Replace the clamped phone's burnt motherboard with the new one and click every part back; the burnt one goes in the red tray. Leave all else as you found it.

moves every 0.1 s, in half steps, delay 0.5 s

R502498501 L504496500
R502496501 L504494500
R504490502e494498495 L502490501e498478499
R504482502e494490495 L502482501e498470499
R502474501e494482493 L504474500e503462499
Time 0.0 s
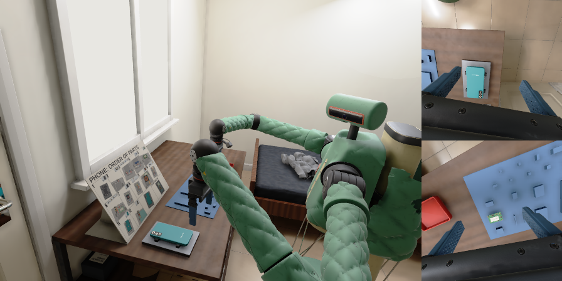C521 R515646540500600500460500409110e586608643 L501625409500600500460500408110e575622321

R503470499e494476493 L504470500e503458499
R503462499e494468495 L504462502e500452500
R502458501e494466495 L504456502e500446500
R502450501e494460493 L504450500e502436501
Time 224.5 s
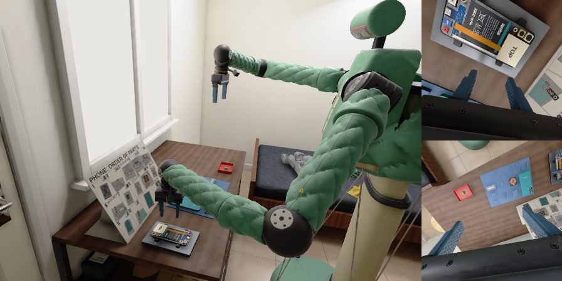C521 R515556540500600500460500409110e587518643 L468665452500600500400500501055e555595361

L533500554500466500500
L533500552500466500500
L536498555500464500500
L535498553498464500500
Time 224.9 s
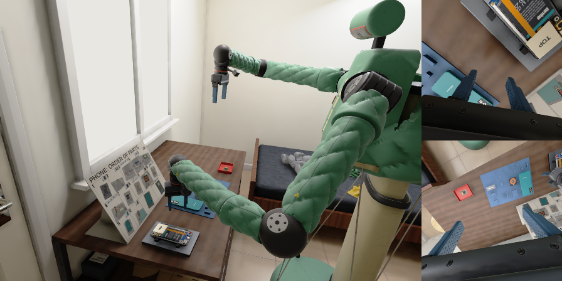C521 R515556540500600500460500409110e587518643 L475665464500600500404500473055e555602366

L533500554500466500500
L534502556500466500500
L533502552500466500500
L533504552500464500500
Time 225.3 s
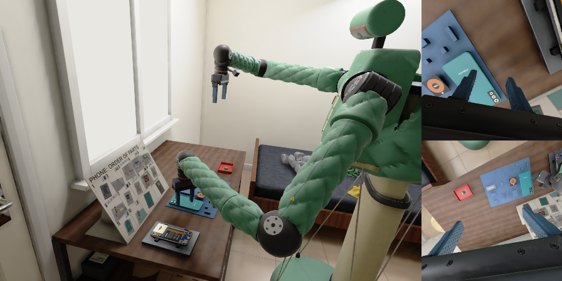C521 R515556540500600500460500409110e586518643 L481665476500600500414500449055e556609374

L533506554500464502500
L533508554500466500500
L533510552500466500500
L526518541500470500500
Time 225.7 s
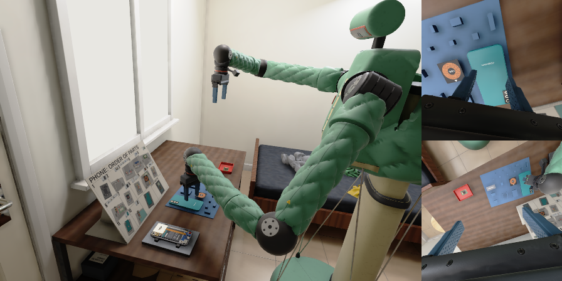C521 R515556540500600500460500409110e586518643 L488666488500600500431500428055e558618383

L519526526500478500500
L511520514500488500500
L505510505
hold
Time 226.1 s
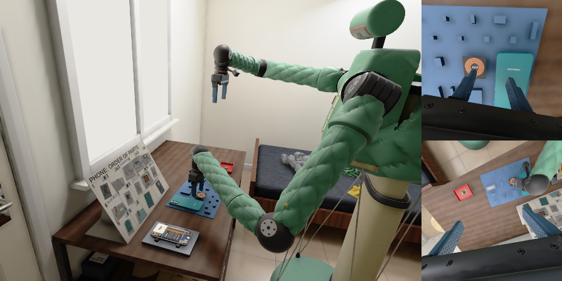C521 R515556540500600500460500409110e586518642 L495667500500600500453500412055e561626393

L502498500
hold
hold
L500500502
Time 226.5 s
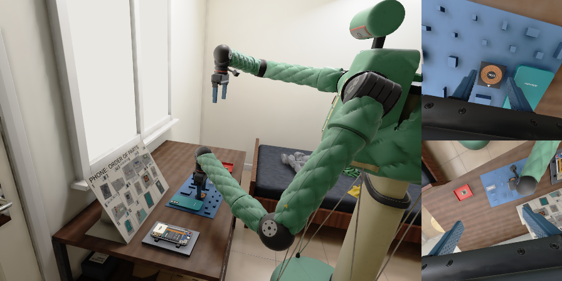C521 R515556540500600500460500409110e586518642 L499672506500600500469500405055e565631399

L500504502
L502506500
L502506500
hold
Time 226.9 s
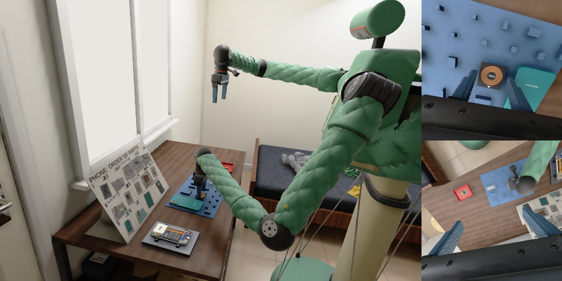C521 R515556540500600500460500409110e586518642 L499673506500600500469500405055e565632399

L502500501
hold
hold
hold
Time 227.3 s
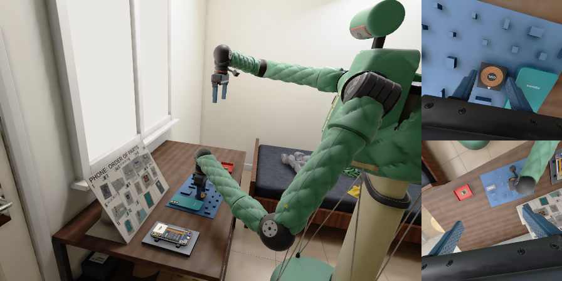C521 R515556540500600500460500409110e586518642 L499675506500600500469500405055e565632399

L502498500500502502476
hold
L502496501500500500500
L502496501
hold
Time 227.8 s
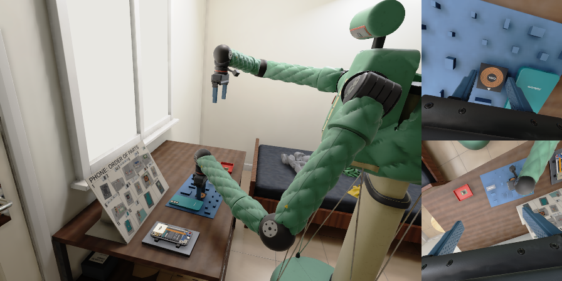C521 R515556540500600500460500409110e586518642 L499675506500600500469500405055e566632400

hold
hold
L502484501
L501470498
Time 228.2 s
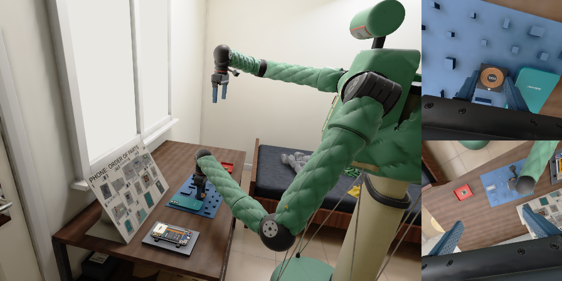C521 R515556540500600500460500409110e586518642 L499675506500600500468500405047e566632399

L495462481
L488460458498498500500
L477468429
L470476408500498500500e494466438
L467486403
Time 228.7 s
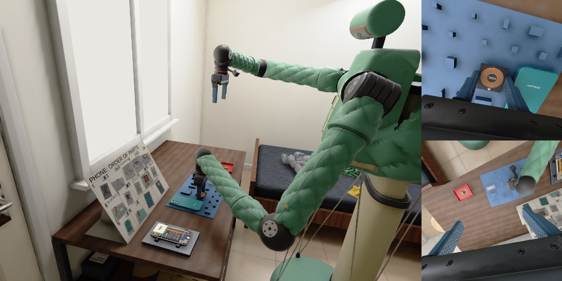C521 R515556540500600500460500409110e586518642 L498673506500600500468500405047e565632399

L465490397500498500500
L466492401
L466492399
L466494399498498500500
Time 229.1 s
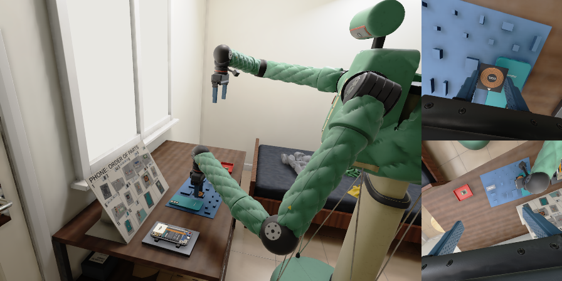C521 R515556540500600500460500409110e586518642 L495666494500600500469500405047e565628392

L466496399
L468500401500498500500
L469500403500498500500
L470502408
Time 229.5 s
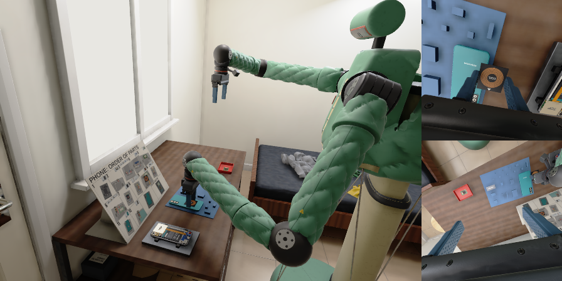C521 R515556540500600500460500409110e586518642 L487665472500600500470500405047e566620376

L473504420498498500500
L479508439
L486512460500498500500
L495510479
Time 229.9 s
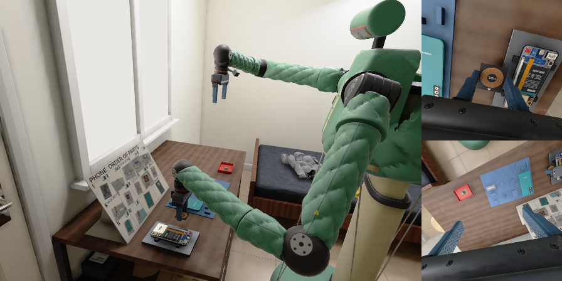C521 R515556540500600500460500409110e586518643 L479665449500600500472500404047e569611362

L501506494
hold
hold
hold
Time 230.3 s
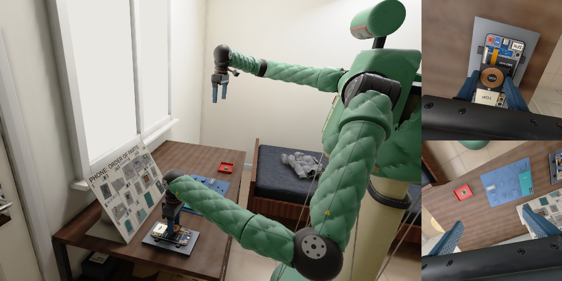C521 R515556540500600500460500409110e587518643 L474667434500600500473500404047e572605354

L504502501
L504506501
L502506500
L502500500
hold
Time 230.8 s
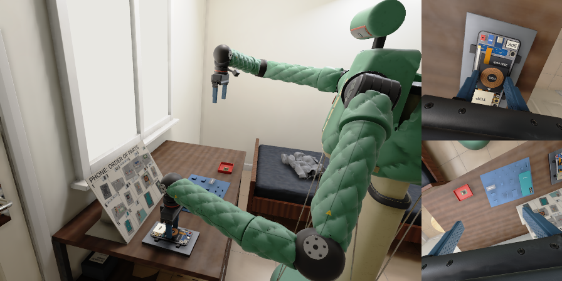C521 R515556540500600500460500409110e587518643 L473669432500600500473500404047e572605353

L502496501500500502510
L502496501500500500508
L504496501500500500500
hold
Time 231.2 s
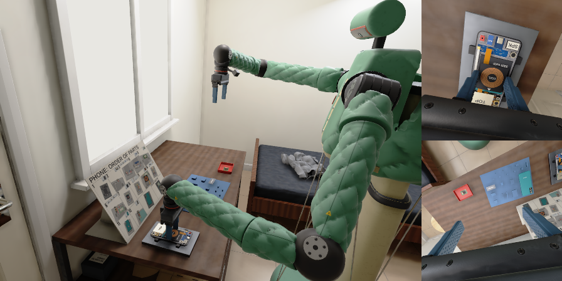C521 R515556540500600500460500409110e587518643 L473671432500600500473500404047e573605354

L502496500
L500490500
L502486500
hold
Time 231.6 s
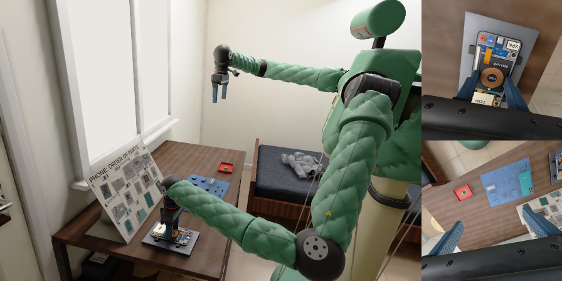C521 R515556540500600500460500409110e587518643 L473671432500600500473500404056e573606354

L502494501
hold
hold
L504496499500500500465
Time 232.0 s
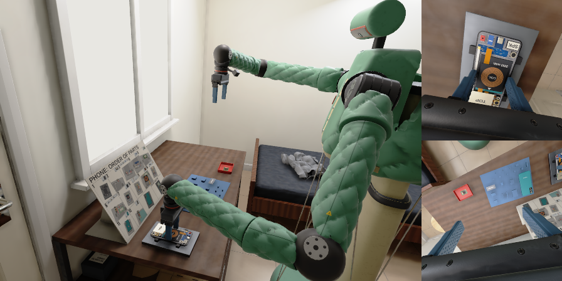C521 R515556540500600500460500409110e587518643 L473670432500600500473500404055e573605354

hold
hold
hold
hold
hold
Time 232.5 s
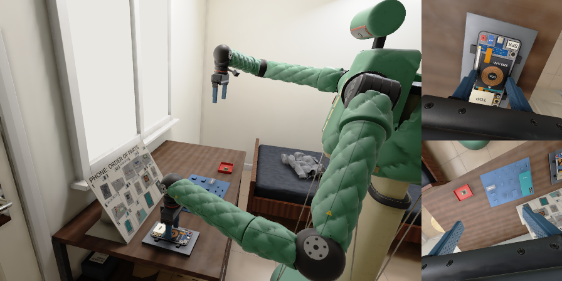C521 R515556540500600500460500409110e587518643 L473669432500600500473500404055e573605353

hold
L502500501
L502504501
L502506500
L502506500
L502510500
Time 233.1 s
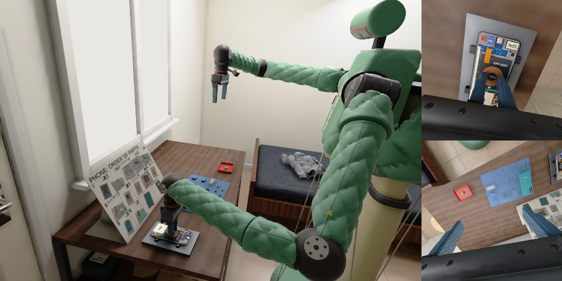C521 R515556540500600500460500409110e587518643 L473669432500600500473500404020e573605353

L502516500
L502520500
L502520500
L502522500
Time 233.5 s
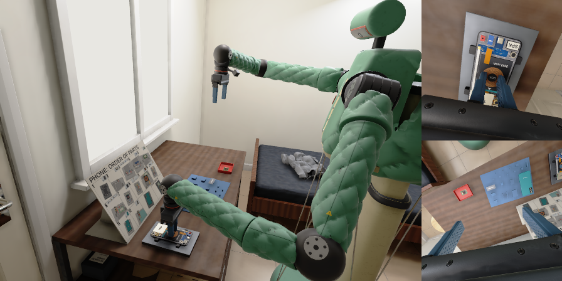C521 R515556540500600500460500409110e587518643 L473670432500600500473500404020e573605354

hold
hold
L502506500
L502492500
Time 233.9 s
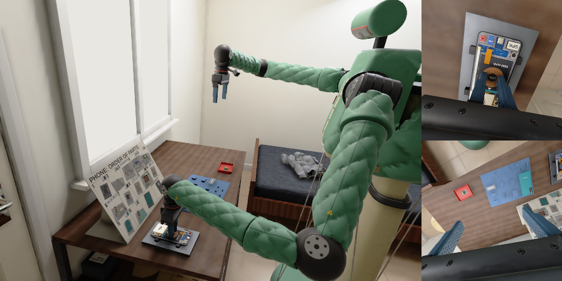C521 R515556540500600500460500409110e586518642 L473671432500600500473500404020e573606354

L502480501
L506468507
L518470531
L527480555500500500540
L533488579500502500540
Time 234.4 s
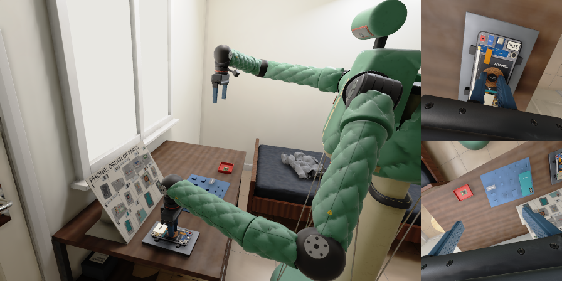C521 R515556540500600500460500409110e586518642 L473671432500600500473500404020e572606354

L533492589500502500540
L537494594500500500535
L536494590500500500500
L536494590
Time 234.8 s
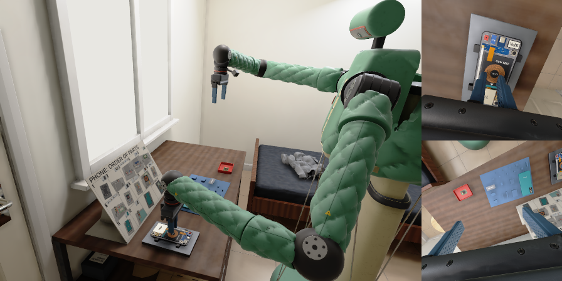C521 R514556540500600500459500409110e587518643 L474666435500600500473500404020e572605354

L539496594500502500500
L539496594
L536496590
L536498592
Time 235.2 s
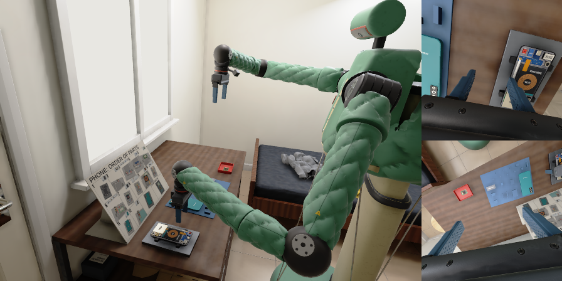C521 R515556540500600500460500409110e587518643 L481665453500600500473500404061e570612363

L537498594500502500500
L536500590
L539500594
L539500594
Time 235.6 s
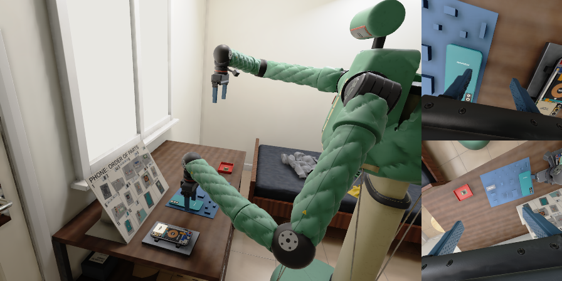C521 R515556540500600500460500409110e586518643 L488665473500600500472500404072e567619375

L536498592
L536502592500502500500
L536504590
L537504594
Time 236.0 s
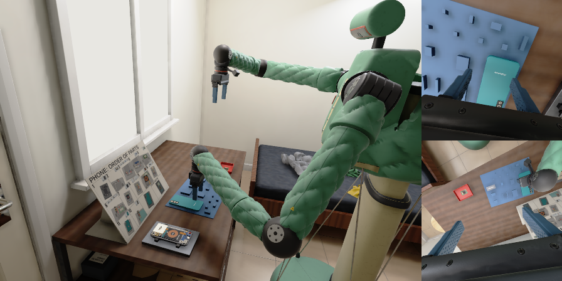C521 R515556540500600500460500409110e586518642 L495665494500600500471500404072e564626389

L538506590
L535508586500502502500
L531512579
L524518558
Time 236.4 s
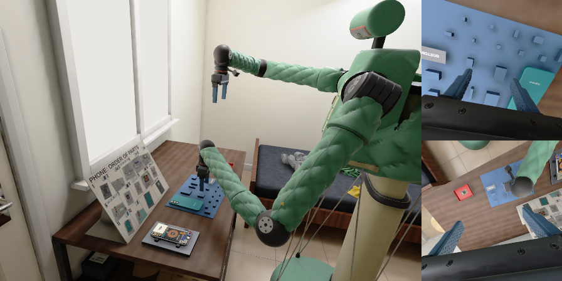C521 R515556540500600500460500409110e586518642 L503666514500600499470500404072e563632405

L516522533
L508518515
L503510503502502500500
L502502500
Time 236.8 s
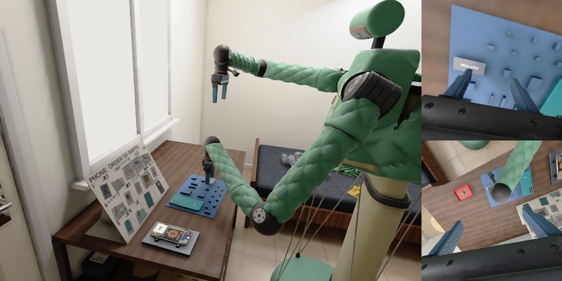C521 R515556540500600500460500409110e586518642 L510668534500600499470499405072e563636422

hold
hold
L502502501
L502504501
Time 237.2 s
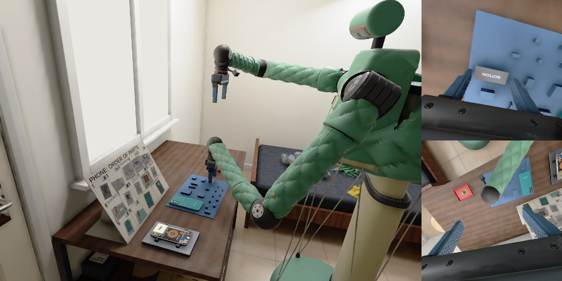C521 R515556540500600500460500409110e586518642 L513673543500600499469499405072e564638429

L502506500
L502506500
L502504500
hold
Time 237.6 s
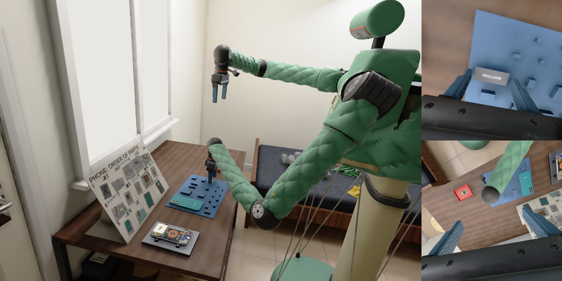C521 R515556540500600500460500409110e586518642 L513673543500600500468500405072e564638429

L502500500
hold
hold
hold
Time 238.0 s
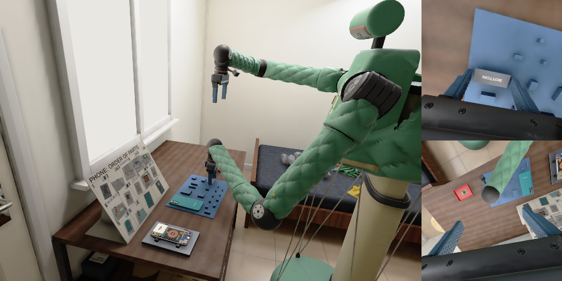C521 R515556540500600500460500409110e586518642 L513675543500600500468500405072e565639429

L502496500500498500476
hold
hold
hold
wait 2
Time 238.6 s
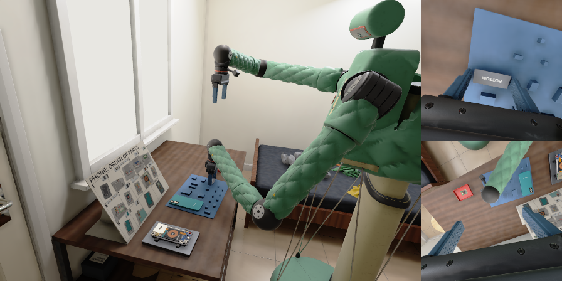C521 R515556540500600500460500409110e586518642 L513676543500600500468500405072e565639429

L502484501
L501470498e483488506
L497464478
L491464453
L485472428
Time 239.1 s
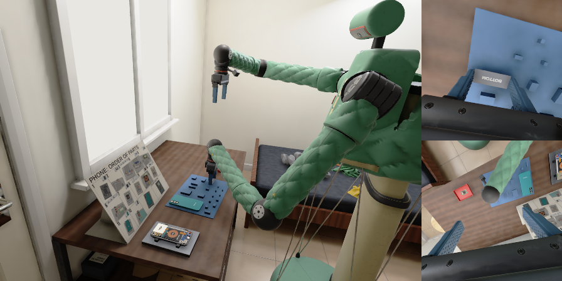C521 R515556540500600500460500409110e586518642 L513676543500600500469500405064e565639429

L482480414
L480486406
L477488405500498500500
L478492407
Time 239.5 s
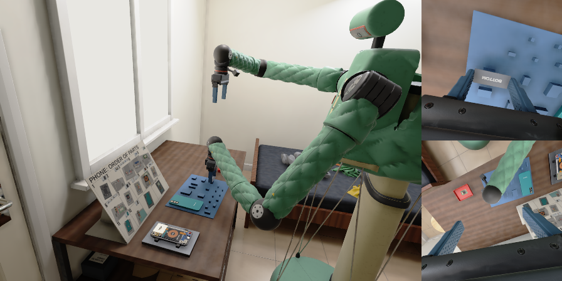C521 R515556540500600500460500409110e586518642 L513670540500600500469500405064e563637427

L477492405
L480494406498498500500
L480494406
L480494406
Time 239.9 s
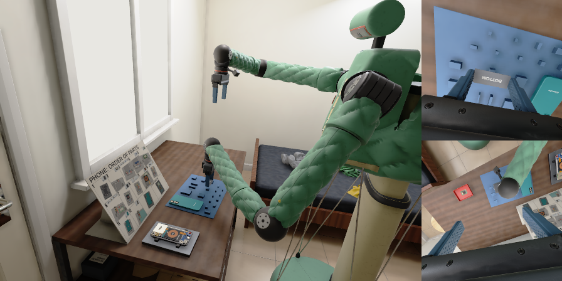C521 R515556540500600500460500409110e586518642 L508666521500600500469500405064e564635412

L478494407
L480498406
L479496402500498500500
L479496404
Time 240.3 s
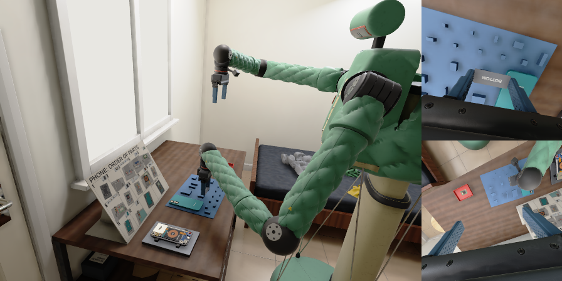C521 R515556540500600500460500409110e586518642 L503665500500600500471500404064e567630394

L480498406
L477498405
L480498406
L479500404498498500500
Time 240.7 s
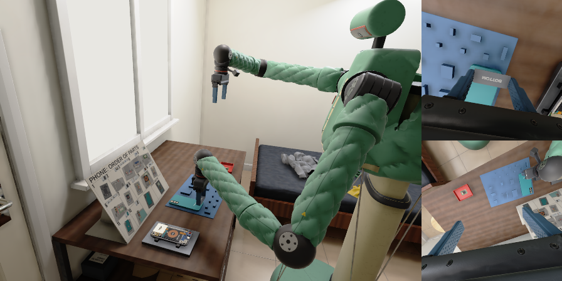C521 R515556540500600500460500409110e586518642 L499665478500600500471500404064e570623377

L479502404
L481502410
L483504420
L487508437
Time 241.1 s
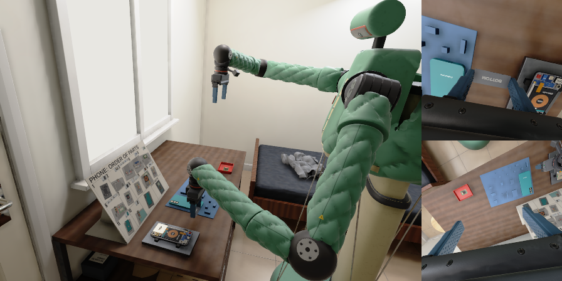C521 R515556540500600500460500409110e586518643 L494665457500600500471500404064e574615362

L489510455500498500500
L497510478
L501504496
L502500501
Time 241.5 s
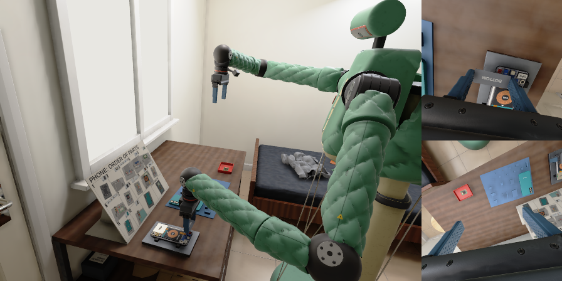C521 R515556540500600500460500409110e586518643 L489666437500600500472500404064e579605349

hold
hold
L502502500
L502506500
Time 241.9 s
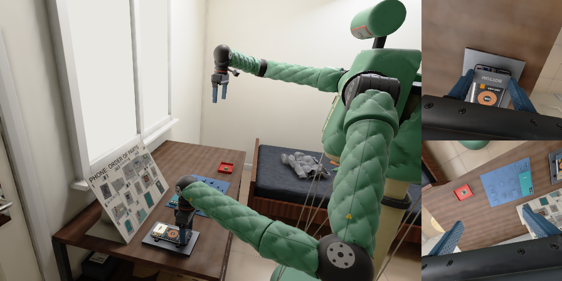C521 R515556540500600500460500409110e587518643 L487669429500600500473500404064e581601344

L502504501
L502500501
hold
L502498500500500502510
L502496500500500502508
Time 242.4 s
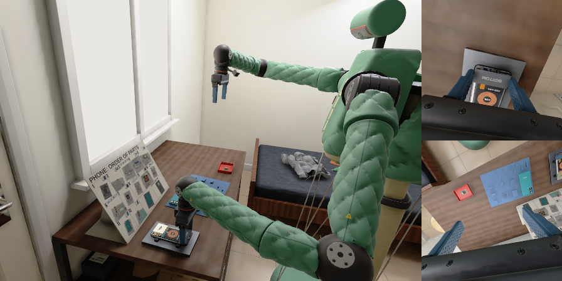C521 R515556540500600500460500409110e587518643 L487670429500600500473500404064e581601345

L504496499500500500500
hold
L502496501
L502490501
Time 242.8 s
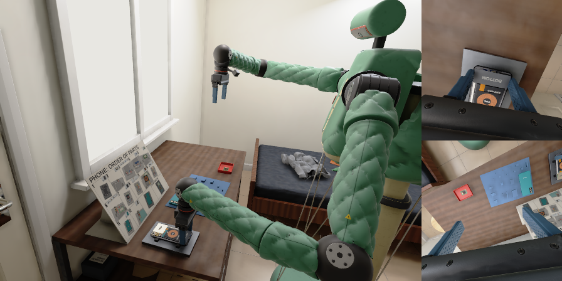C521 R515556540500600500460500409110e587518643 L487671429500600500473500404064e581602345

L502486501
hold
L502494500
hold
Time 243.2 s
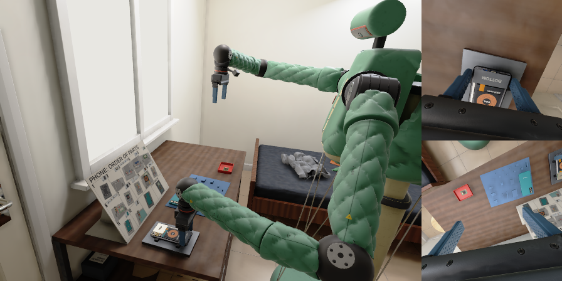C521 R515556540500600500460500409110e587518643 L487671429500600500473500404072e581601345

hold
L502496501500500500460
L502496501500500500460
L502496501500500500460
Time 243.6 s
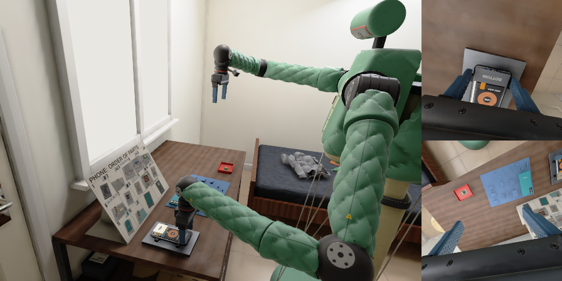C521 R515556540500600500460500409110e587518643 L487670429500600500473500404072e581601344

L502496500500500500471
hold
hold
hold
L502500501
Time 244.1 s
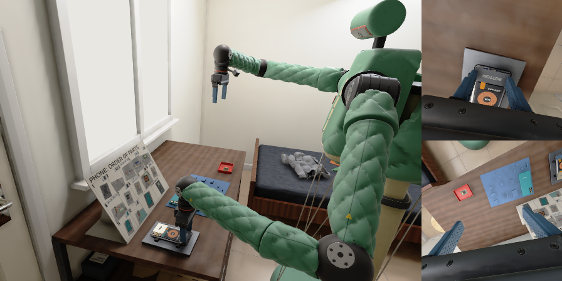C521 R515556540500600500460500409110e587518643 L487669429500600500473500404043e581601344

L502502501
L504506501
L504508501
L504512501
L502516500
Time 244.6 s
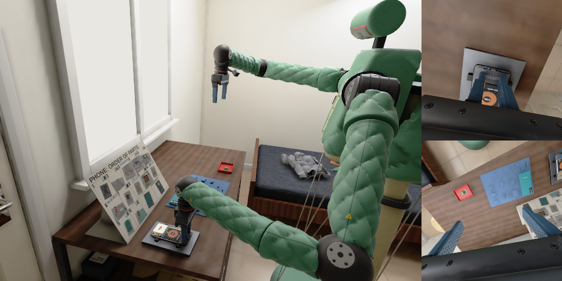C521 R515556540500600500460500409110e587518643 L487669429500600500473500404024e581601344

L502520500
L504520499
L504522499
hold
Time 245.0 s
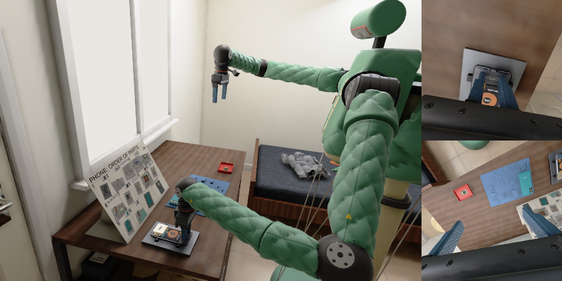C521 R515556540500600500460500409110e587518643 L487670429500600500473500404024e581601345

hold
L504508499
L504492499
L504480501
